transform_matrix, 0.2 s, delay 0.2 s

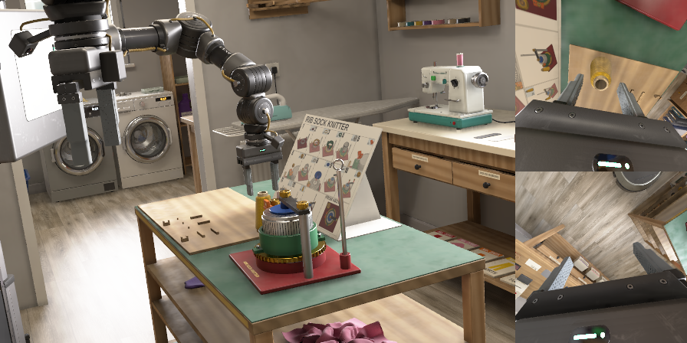R 396 -494 427, 0 0 -100, 0 100 0, 110. L 506 411 125, 0 0 -100, -88 -47 0, 62. Base. Camera 676 -1294 557, -10 97 -22, 99 8 -10
right matrix: -1.000 0.000 0.000 0.396 0.000 1.000 0.000 -0.494 0.000 0.000 -1.000 0.427; gripper: 0.110
left matrix: 0.471 -0.882 -0.002 0.506 -0.882 -0.471 0.002 0.411 -0.003 0.000 -1.000 0.125; gripper: 0.062
base: 0.000 0.000 0.000

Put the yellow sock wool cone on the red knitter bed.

left matrix: 0.471 -0.882 0.001 0.506 -0.882 -0.471 0.002 0.411 -0.001 -0.002 -1.000 0.091
